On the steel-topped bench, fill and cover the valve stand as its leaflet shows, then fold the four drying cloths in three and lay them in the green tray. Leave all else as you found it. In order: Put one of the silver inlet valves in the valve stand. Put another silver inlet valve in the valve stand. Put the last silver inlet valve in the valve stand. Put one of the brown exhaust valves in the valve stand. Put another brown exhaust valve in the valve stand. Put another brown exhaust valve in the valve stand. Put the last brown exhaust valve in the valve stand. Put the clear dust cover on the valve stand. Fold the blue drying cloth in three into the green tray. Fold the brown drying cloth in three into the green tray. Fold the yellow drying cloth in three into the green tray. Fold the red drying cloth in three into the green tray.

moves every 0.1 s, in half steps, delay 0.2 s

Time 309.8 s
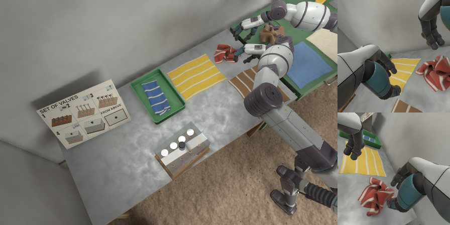C565 R609777511479598501403479511037t521529653i530587655m506587655e750738469 L601779469466594508591535478037t521471653i530414655m506413654e588709362

B483504475
B492502488
hold
hold
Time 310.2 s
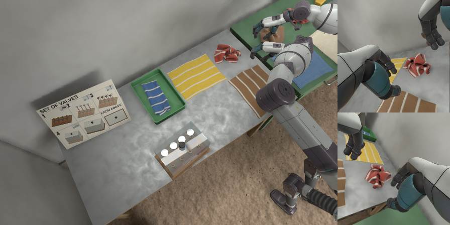C565 R630777512479598503404479519037t521529653i530587655m506587655e767738458 L619779471467594511589535471037t521471653i530414655m506413654e597709366

hold
hold
hold
hold
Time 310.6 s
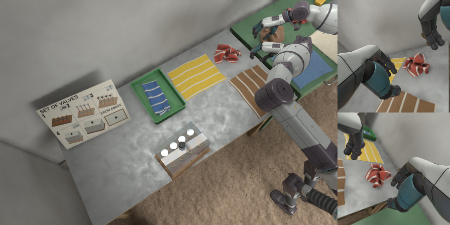C565 R629778513480598503404479519037t521529653i530587655m506587655e766738459 L618780471467594510589534471037t521471653i530414655m506413654e596709366

hold
hold
R503502492500502500500 L497502492499504499500
R508502483499506499500 L497502480499506499500
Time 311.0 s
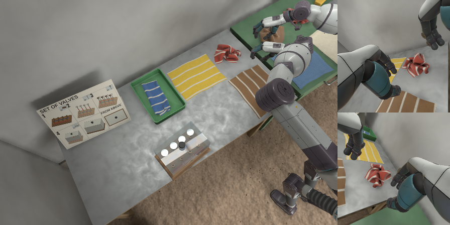C565 R629778512479598503404479519037t521529653i530587655m506587655e767738459 L618780471467594510589534471037t521471653i530414655m506413654e597709366

R511502472500510497500 L494502469497510497500
R514502463499514496500 L491502460496514496500
R520504452499518496500 L486506449493520493500
R522506443497520494500e541472493 L484508442493522490500e440490435
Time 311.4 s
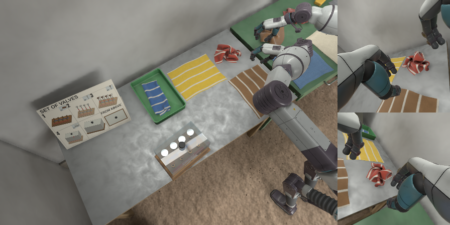C565 R632778507481598504405481525037t521529653i530587655m506587655e771736458 L618780466470595511588532464037t521471653i530414655m506413654e591708360

R525508438497522494500e540472491 L483508438493524490500e439492428
R524508436496522496500e534476491 L484508439493524490500e445490428
R524512433494522494500 L484512439491524492500e443502427
R524512431496522493500 L484512442491524492500e446506427
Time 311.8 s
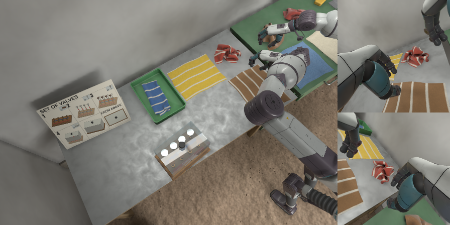C565 R637780496485599504410484540037t521529653i530587655m506587655e779731456 L615782453477597511582525449037t521471653i530414655m506413654e579706347

R522514426496522493500 L484516442491524492500e450510428
R521516422497522494500 L486516443493524490500e453508425
R520518421497522494500 L489518443493524490500e457510427
R520518421496522493500 L490518445493524490500e460512427
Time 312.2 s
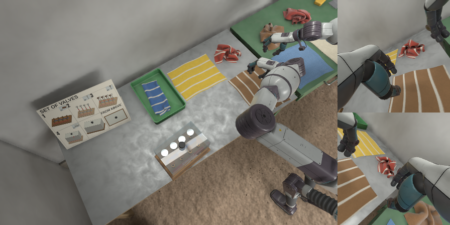C565 R641783481489599504416489554037t521529653i530587655m506587655e784729455 L612785442484598509573518434037t521471653i530414655m506413654e569708332

R518520417496520493500 L490520445491524492500e462512425
R518524417496522493500 L489524446491524492500e464518428
R515528417496522493500 L490528445493524490500e469522429
R515532419496520493500 L491532446493522490500e472522432
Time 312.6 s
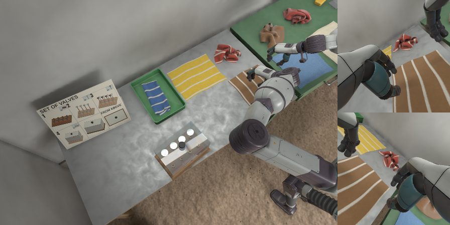C565 R646787464493600503425493566037t521529653i530587655m506587655e785729455 L611789430491599506562510422037t521471653i530414655m506413654e562710318

R514540421496518493500 L493540448494520492500e476526439
R514540426497516494500 L494540452494518494500e479524445
R511542432497512494500 L497542455494514494500e482522451
R510538442497510494500 L497538460496512496500
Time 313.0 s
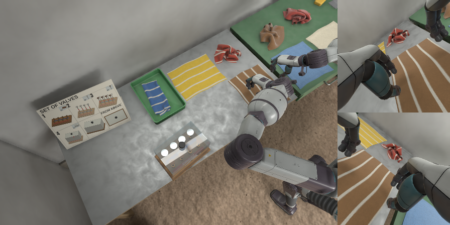C565 R649794449497600501435497576037t521529653i530587655m506587655e780729456 L610796420496600503550504413037t521471653i530414655m506413654e557715305

R507532453499508496500 L499532467497510494500
R506526463499508496500 L499524476497508497500
R506520472 L499520482497506497500
R503514480499504499500 L500514486499506499500
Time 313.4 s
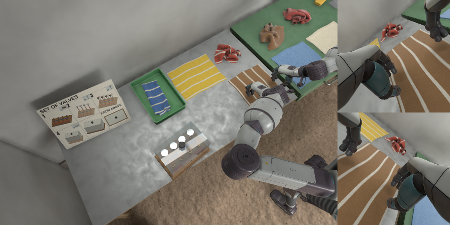C565 R651801439499600501440499580037t521529653i530587655m506587655e776732457 L610803413499600500544501410037t521471653i530414655m506413654e555719298

R501508487
hold
hold
hold
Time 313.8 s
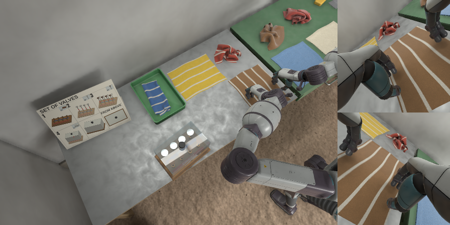C565 R651803436500600500441500581037t521529653i530587655m506587655e774733457 L610805411500600500541500409037t521471653i530414655m506413654e554720296

R501508501 L500510500
R504516501e499500499 L501516499
R506522500 L501522499
R503518500 L503520500
R503516500 L503516500
